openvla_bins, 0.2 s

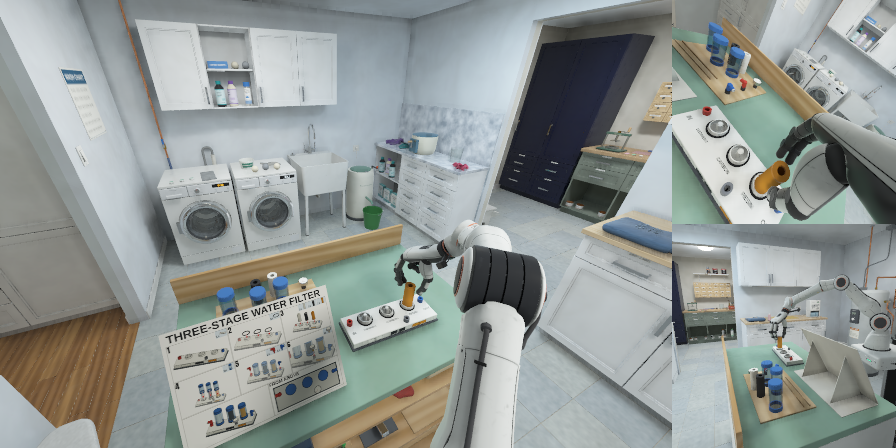R 272 222 948, -4 88 47, -67 -37 64, 51, tips 21 30 177, 34 102 178, 9 102 178, -14 57 94, -30 56 84. Base. Camera 1644, 0 -88 -48

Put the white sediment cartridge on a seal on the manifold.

119 110 118 128 131 130 96 128 128 128 128 128 128 128 128 128 128 128 128 128 128 128 128 128 128
